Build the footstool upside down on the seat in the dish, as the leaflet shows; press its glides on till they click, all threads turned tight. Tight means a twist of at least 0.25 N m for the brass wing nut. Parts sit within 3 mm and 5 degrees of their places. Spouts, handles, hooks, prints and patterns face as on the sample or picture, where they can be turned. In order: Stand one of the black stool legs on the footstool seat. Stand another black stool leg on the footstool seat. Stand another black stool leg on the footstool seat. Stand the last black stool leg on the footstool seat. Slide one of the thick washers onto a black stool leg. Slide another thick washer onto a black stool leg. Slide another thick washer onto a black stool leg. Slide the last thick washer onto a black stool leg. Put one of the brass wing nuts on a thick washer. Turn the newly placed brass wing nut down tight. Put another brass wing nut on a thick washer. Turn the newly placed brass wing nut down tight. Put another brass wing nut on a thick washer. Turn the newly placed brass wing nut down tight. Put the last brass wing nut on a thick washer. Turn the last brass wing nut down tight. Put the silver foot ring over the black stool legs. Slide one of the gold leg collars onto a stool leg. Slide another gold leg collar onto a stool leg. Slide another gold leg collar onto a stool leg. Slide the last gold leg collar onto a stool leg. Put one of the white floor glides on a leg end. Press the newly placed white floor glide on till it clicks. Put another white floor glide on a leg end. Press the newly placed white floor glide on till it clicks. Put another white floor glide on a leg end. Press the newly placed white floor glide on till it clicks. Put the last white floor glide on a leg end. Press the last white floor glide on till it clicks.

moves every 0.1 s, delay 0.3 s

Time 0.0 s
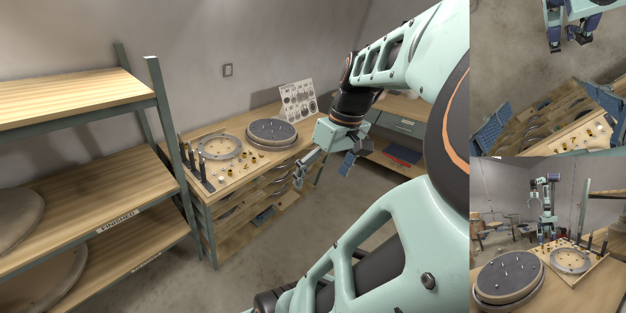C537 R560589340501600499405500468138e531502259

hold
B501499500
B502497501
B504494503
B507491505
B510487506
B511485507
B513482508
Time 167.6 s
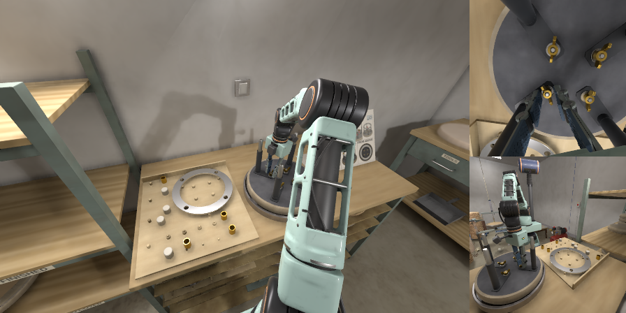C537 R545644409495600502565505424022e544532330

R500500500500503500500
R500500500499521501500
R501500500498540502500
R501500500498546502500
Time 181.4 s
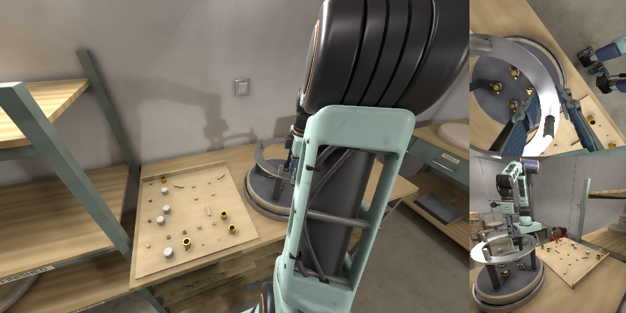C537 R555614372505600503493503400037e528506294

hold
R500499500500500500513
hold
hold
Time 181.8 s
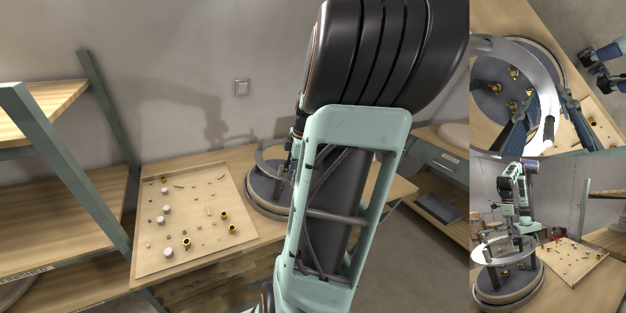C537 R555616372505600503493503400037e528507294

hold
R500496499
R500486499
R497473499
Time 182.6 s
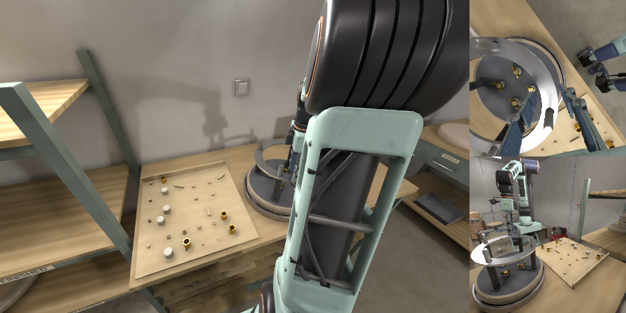C537 R555607372505600503493503400050e528506291

R447490486
R447508485499500501500
R449521485
R454532487499500502500
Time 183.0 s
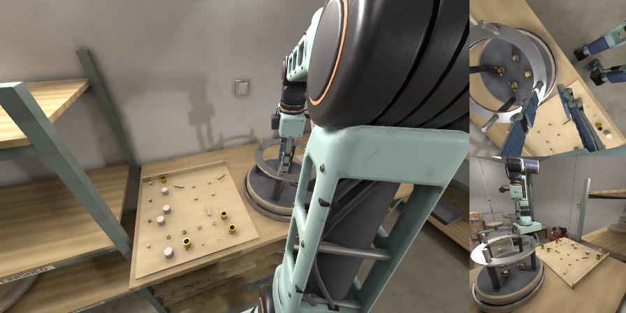C537 R539593368506600504493504400042e525503282

R459540490498500502500
R463546493498500503500
R466549495499500503500
R467548497499500503500
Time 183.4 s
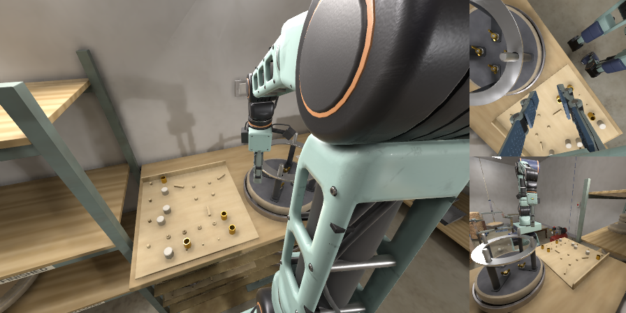C537 R518604362504600503493503400042e523502278

R466546501
R466545503
R470542504500500501500
R477537503
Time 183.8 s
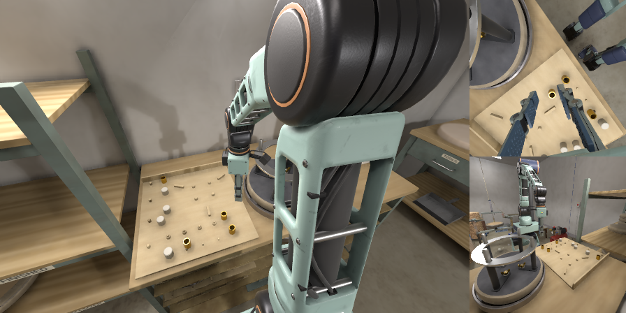C537 R505622361502600500493501400042e519504288

R485531503
R493523502
R498515501
R500507500
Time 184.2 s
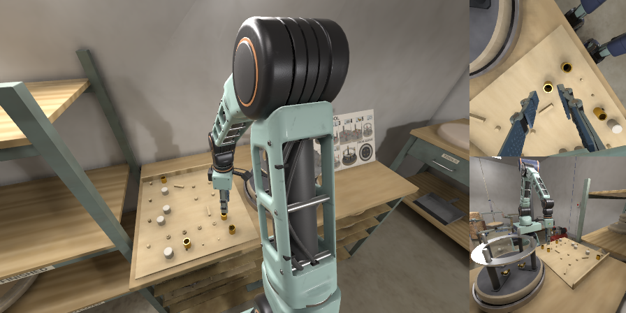C537 R492641362501600499493499400042e513510302

R500503500
R500501500
hold
hold
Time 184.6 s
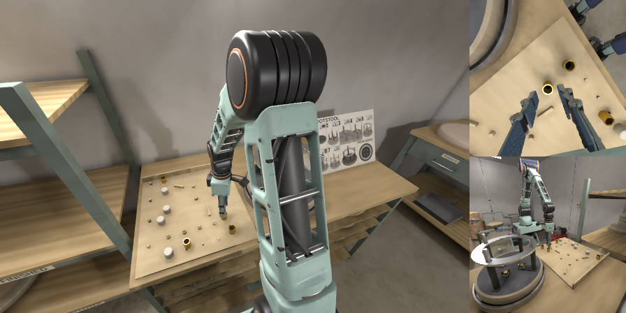C537 R490648362501600500493500400042e511513307

R500508500
R499516500500500501500
R499519500
R500517500
R500513500
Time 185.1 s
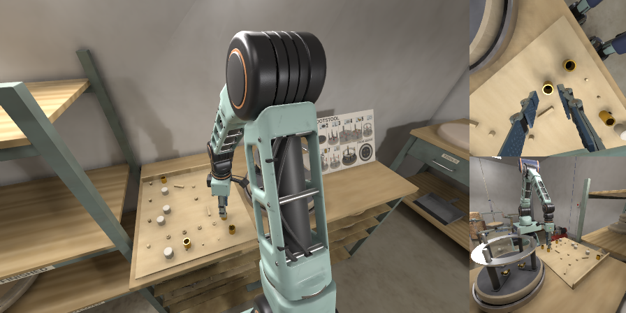C537 R490649362500600500493500400042e511513308

R500508500
R500504500
hold
hold
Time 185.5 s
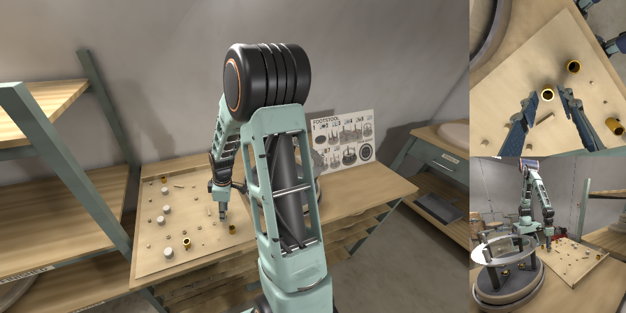C537 R490657362500600500493500400042e509516313

R500500500500500500460
R500500500500500500460
R500500500500500500460
hold
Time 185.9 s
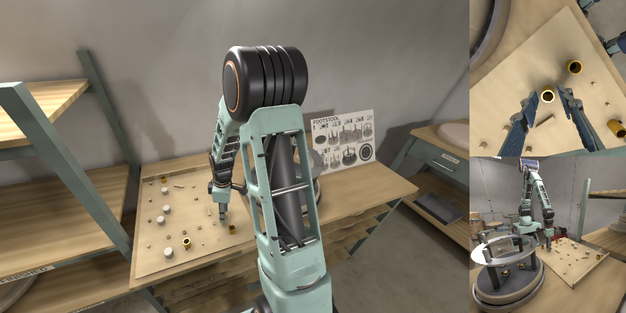C537 R490658362500600500493500400042e509517313

hold
hold
hold
hold
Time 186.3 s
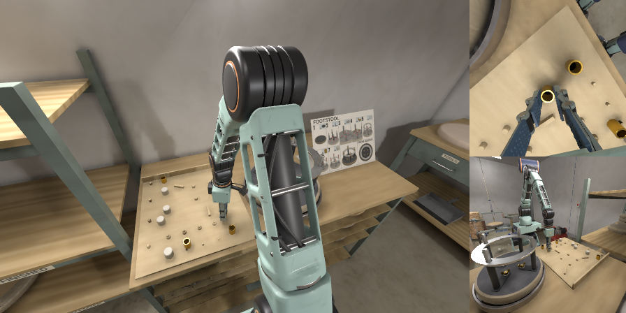C537 R490658362500600500493500400025e509517313

R501490500
R503479503
R508468510
R514461518
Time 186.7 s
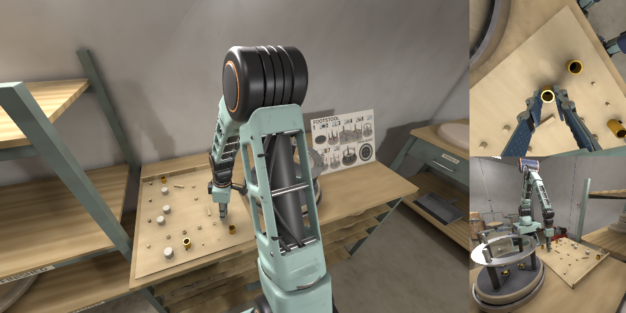C537 R490658362500600500493500400025e509517313

R520457525
R523456529
R523456531
R522456531
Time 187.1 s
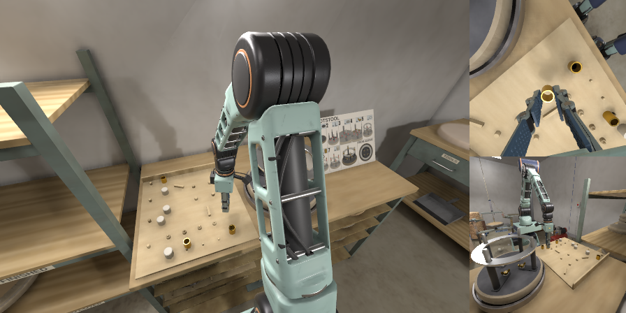C537 R493645366499600500493500400025e513513307

R522456532
R523456533
R523459533
R523460534
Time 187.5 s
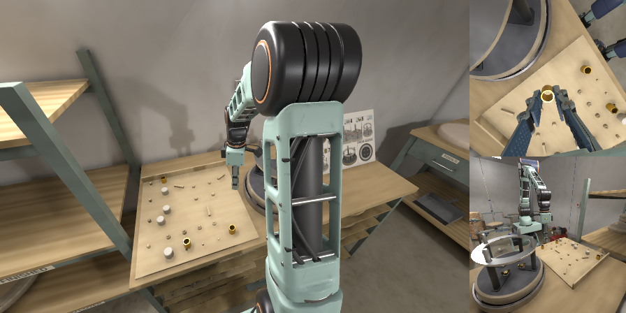C537 R503626379499600500493500400025e518511305

R524462536
R525466537e503515525
R525472536
R523478534
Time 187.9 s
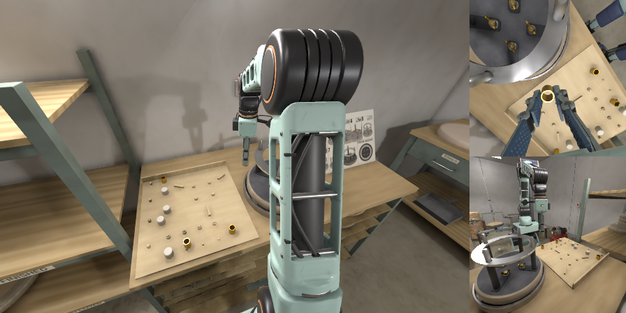C537 R512609392499600500493500400025e521513309

R521486529
R517491524
R511497516
R506501510
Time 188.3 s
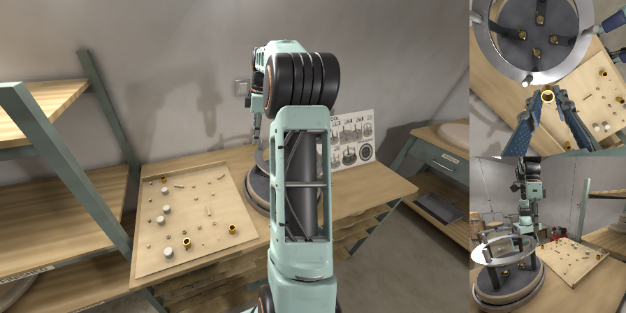C537 R524594409499600499493499400025e523521321

hold
hold
R500500500
hold
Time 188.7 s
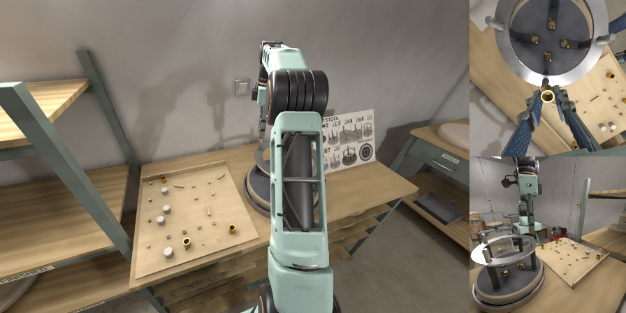C537 R529592416499600500493500400025e525527328

hold
R501504501
R501507501501500500500
R501509501
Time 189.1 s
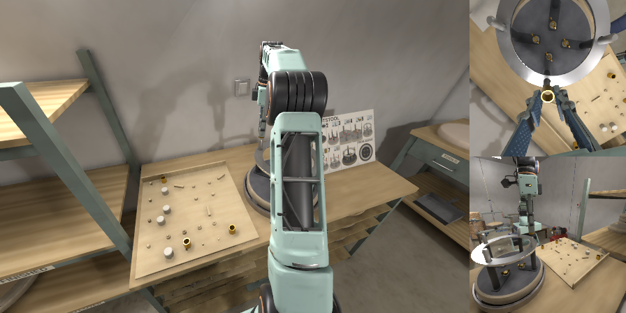C537 R529592417500600500493500400025e525527329

R500509501
R500509501
R500510500
R500512499
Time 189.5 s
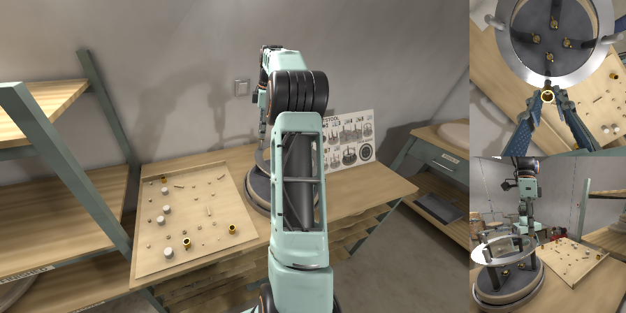C537 R530595417500600501493501400025e526527328

R500514500
R500518500
R501519500
R500516500
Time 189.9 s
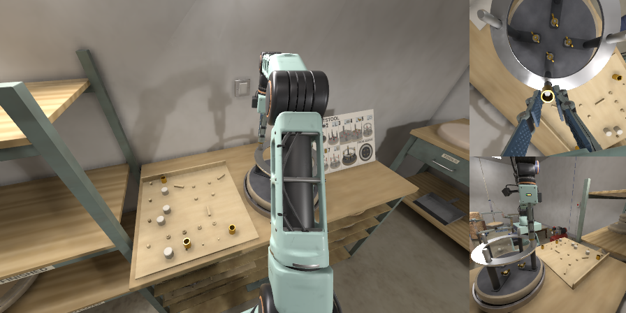C537 R530600417500600501493501400025e526527328

R500510500
R500506500
R500504500
hold
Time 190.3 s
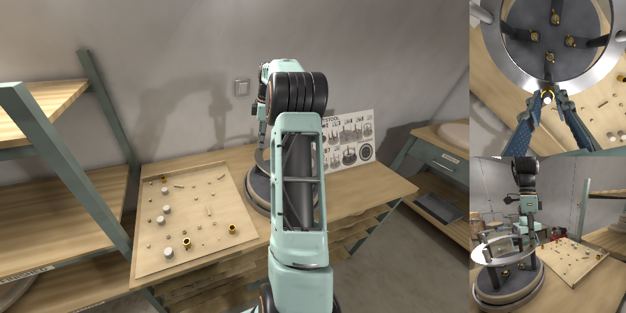C537 R530607417500600501493501400025e526528329

hold
R500501500500500500513
hold
hold
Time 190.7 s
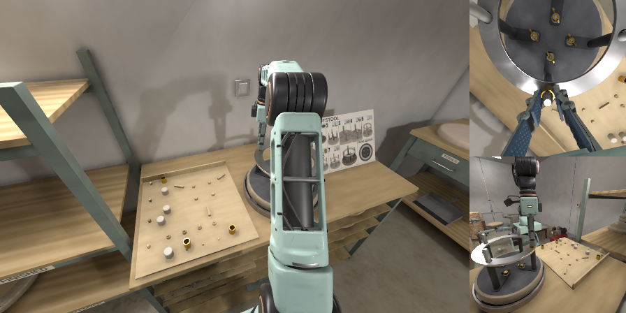C537 R530609417500600501493501400025e526528329

hold
R500494500
R500484500
R499474498
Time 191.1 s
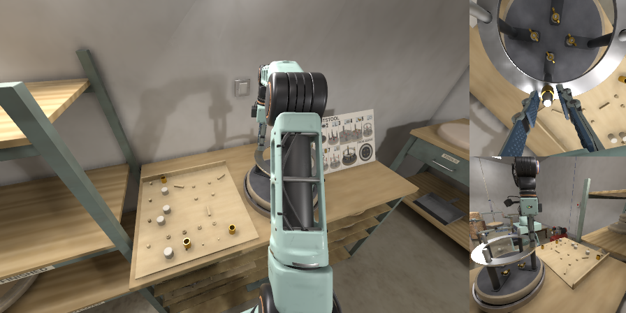C537 R530609417500600501493501400038e526528329

R497470496
R490473487500500500504
R480479474499501500500
R474491461499505500500
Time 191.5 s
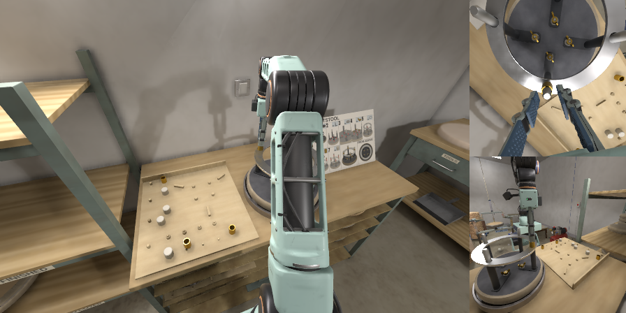C537 R529601417500600501493501400038e526527328

R473507454500512500500
R474522452500518500500
R477532454499521500500
R480538456498523500500
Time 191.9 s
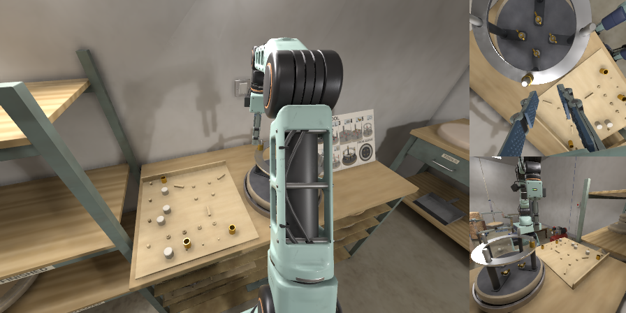C537 R522594407500600501490501401042e523518318

R483541457498525500500
R485542458499525500500
R486543459499524500500
R486544459499523500500
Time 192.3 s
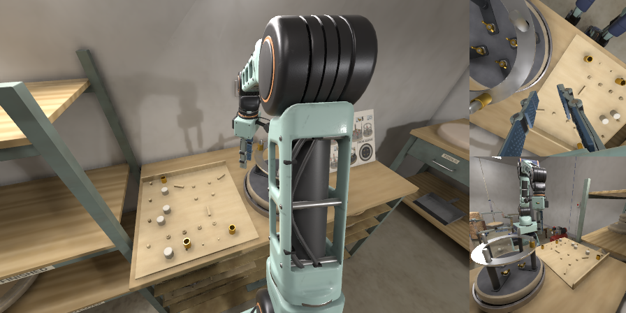C537 R511609384500600501456501410042e519510302

R487542460500521501500
R488541460500516501500
R489538462499509500500
R490533467499504500500
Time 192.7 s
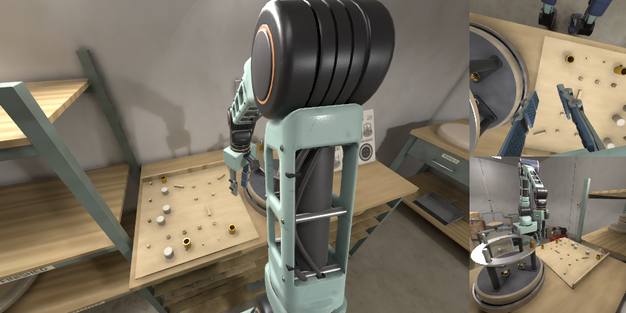C537 R505625369501600500431501428042e517507296

R492526474
R494518480
R496511488
R498506494
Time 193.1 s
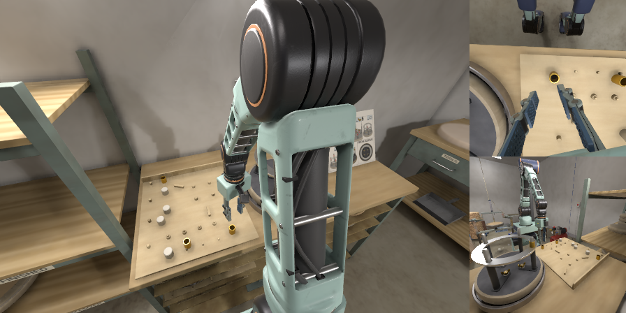C537 R500643351501600500420501441042e515507294

hold
hold
hold
R499508501500501500500
